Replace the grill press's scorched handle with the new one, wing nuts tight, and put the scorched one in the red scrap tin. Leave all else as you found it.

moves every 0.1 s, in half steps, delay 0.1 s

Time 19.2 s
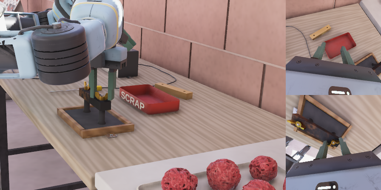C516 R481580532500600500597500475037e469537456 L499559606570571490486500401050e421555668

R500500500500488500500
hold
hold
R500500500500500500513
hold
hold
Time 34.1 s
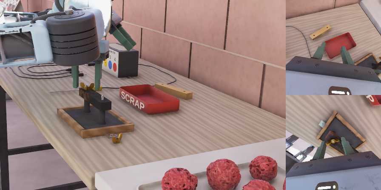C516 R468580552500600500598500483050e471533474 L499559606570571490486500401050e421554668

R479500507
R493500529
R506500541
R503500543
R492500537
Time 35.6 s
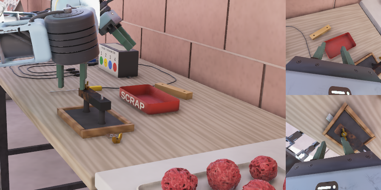C516 R460579551500600500599500483049e471532475 L499559606570571490486500401050e421554668

R530500527
R518500541
R505500545
R490500537
R474498522
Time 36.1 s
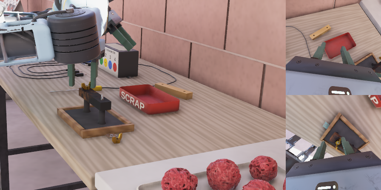C516 R465579558500600500598500482050e471532481 L499559605570571490486500401050e421554668

R464498509
R464498495
R471500477
R484500459
R496500449
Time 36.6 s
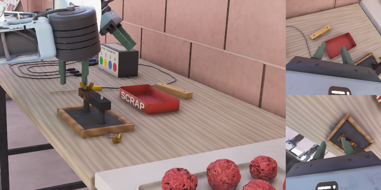C516 R458579559500600500599500483050e471532483 L499559606570571490486500401050e421554668

R511500457
R524500477
R533500495
R535500507
R530500527
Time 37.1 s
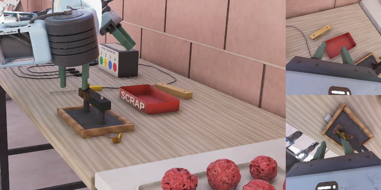C516 R462579551500600500599500483049e471533475 L499559606570571490486500401050e421554668

R518500541
R503500545
R488500537e499488534
R472498522e497488522
R465498507
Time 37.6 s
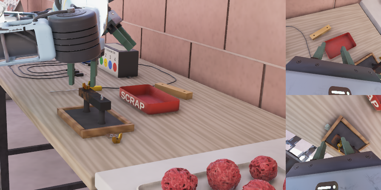C516 R464579560500600500598500482050e471531484 L499559606570571490486500401050e421554668

R467500493
R473500476
R484500457
R497500451
R512500459
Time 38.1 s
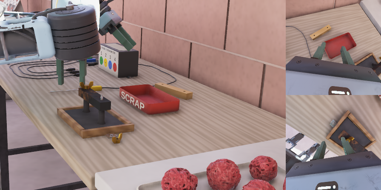C516 R458579556500600500599500483050e471531480 L499559606570571490486500401050e421554668

R526500476
R533500493
R535500509
R528500529
R516500543
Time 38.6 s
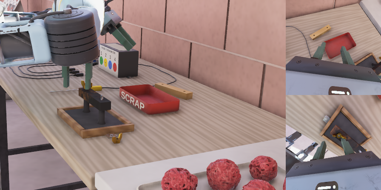C516 R463579551499600500599501483049e471532475 L499559606570571490486500401050e421554668

R503500545
R489498535
R473498520
R465500507
R465500491
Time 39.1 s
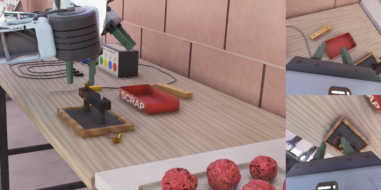C516 R462579560500600500598500482051e471532484 L499559606570571490486500401050e421554668

R473500476
R484500457
R498498449
R514500460
R528500478
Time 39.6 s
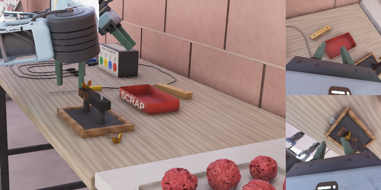C516 R458579552500600500599500483050e471532476 L499559605570571490486500401050e421554668

R537500496
R540500502
R536502500
R528500500
R518500515
